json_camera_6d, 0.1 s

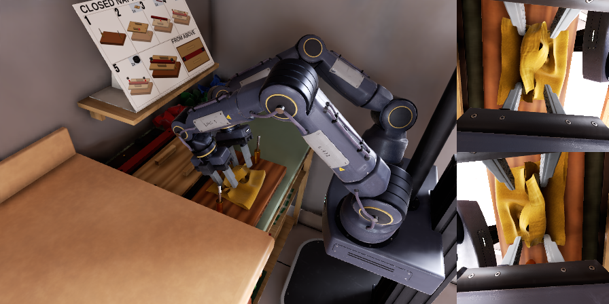R 45 37 971, 31 91 28, -80 9 60, 40. L -3 93 898, 45 75 49, 80 -9 -60, 40. Base. Camera 680, 1 -79 -61
{"right": {"position": [0.045, 0.037, 0.971], "rotation": [-0.519, 0.408, -0.751, -0.795, 0.090, 0.599], "gripper": 0.040}, "left": {"position": [-0.003, 0.093, 0.898], "rotation": [0.403, -0.661, 0.633, 0.797, -0.086, -0.598], "gripper": 0.040}, "base": [0.000, 0.000, 0.000]}

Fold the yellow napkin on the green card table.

{"right": {"position": [0.044, 0.039, 0.973], "rotation": [-0.509, 0.407, -0.759, -0.827, 0.016, 0.563], "gripper": 0.040}, "left": {"position": [-0.003, 0.094, 0.899], "rotation": [0.414, -0.660, 0.627, 0.825, -0.019, -0.565], "gripper": 0.040}, "base": [0.000, 0.000, 0.000]}
